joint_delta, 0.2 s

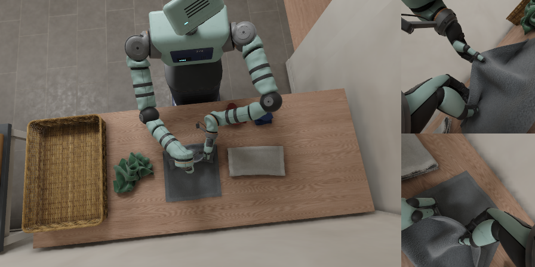R joints 67 13 -24 67 80 -132 82, 578 -65 74, -47 -2 -88, 88 4 -47, 0, tips 13 31 106, 18 43 106, 4 42 106. L joints 89 37 -105 107 26 -82 140, 553 22 37, 46 -10 -88, -86 19 -47, 12, tips 13 -26 105, 18 -50 106, 4 -51 105. Torso joints 213. Base. Camera 659 -4 1186, -20 1 -98, 10 99 -1

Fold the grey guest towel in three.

Rt502520492i499488495m500493496 L503504498504504512493492t500495500i500504500m500505500 B500500500
